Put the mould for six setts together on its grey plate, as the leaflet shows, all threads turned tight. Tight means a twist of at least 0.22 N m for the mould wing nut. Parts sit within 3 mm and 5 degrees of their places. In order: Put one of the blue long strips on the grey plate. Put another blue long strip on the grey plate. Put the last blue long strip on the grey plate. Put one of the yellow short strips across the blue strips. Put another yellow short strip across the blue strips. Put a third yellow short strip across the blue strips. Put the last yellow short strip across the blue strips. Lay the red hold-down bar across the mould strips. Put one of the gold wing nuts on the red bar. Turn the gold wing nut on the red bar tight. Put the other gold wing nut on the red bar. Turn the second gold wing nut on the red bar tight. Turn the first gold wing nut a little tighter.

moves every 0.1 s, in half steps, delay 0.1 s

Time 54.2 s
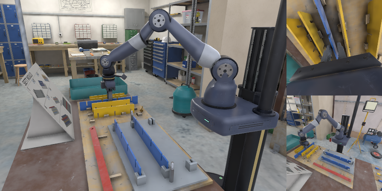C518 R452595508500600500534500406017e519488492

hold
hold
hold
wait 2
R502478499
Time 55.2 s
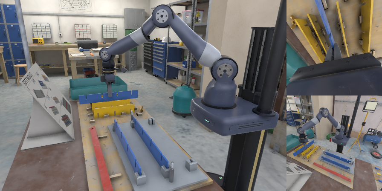C518 R452583508500600500535500406004e522483491

R541438450500476500500
R553464433500468500500
R560486426500464500500
R561498423500462500500
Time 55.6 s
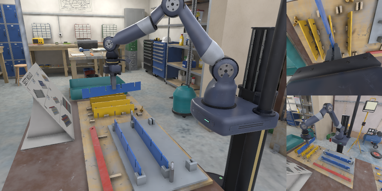C518 R462572494499600500555501417004e534470483

R561500425500464500500
R563498425500462500500
R561498425500464500500
R561498423499464498500
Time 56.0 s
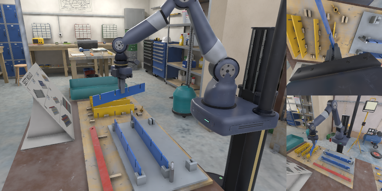C518 R474572479499600501574501433004e541464477

R560498426499464498500
R560498426498462501500
R561498425498462501500
R561498425500464500500
